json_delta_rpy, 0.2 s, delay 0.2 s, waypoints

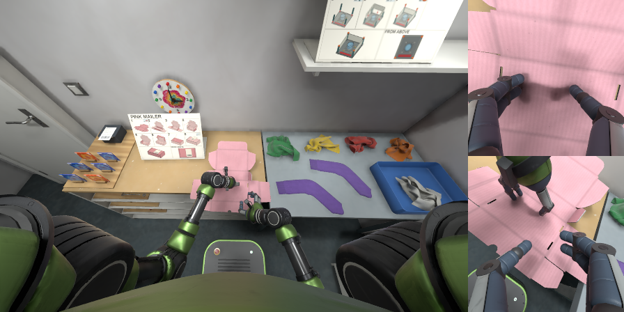R 362 -60 887, 73 25 -64, 55 -76 34, 44, tips 0 -31 145, 12 30 146, -12 30 146. L 468 46 822, 29 5 -96, 4 -100 -4, 73, tips 0 46 145, 12 -42 147, -12 -47 147. Base. Camera 99 1 1687, 55 1 -83, 1 -100 0

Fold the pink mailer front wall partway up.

{"right": {"position": {"x": -37.6, "y": 5.5, "z": -26.7}, "rotation": {"roll": -9.4, "pitch": -7.2, "yaw": 0.9}, "thumb": {"thumb_x": 0.0, "thumb_y": -0.1, "thumb_z": 0.6}, "index": {"index_x": 0.0, "index_y": -0.4, "index_z": 0.2}, "middle": {"middle_x": 0.0, "middle_y": -0.4, "middle_z": -0.2}}, "left": {"position": {"x": -1.5, "y": -2.3, "z": -13.9}, "rotation": {"roll": 0.1, "pitch": -0.2, "yaw": 0.1}, "grip": 0.32, "thumb": {"thumb_x": 0.0, "thumb_y": -20.9, "thumb_z": -2.5}, "index": {"index_x": 0.0, "index_y": 13.8, "index_z": -1.6}, "middle": {"middle_x": 0.0, "middle_y": 16.6, "middle_z": -1.0}}, "base": {"forward": 0.2, "left": -0.7, "turn_left": 0.0}}
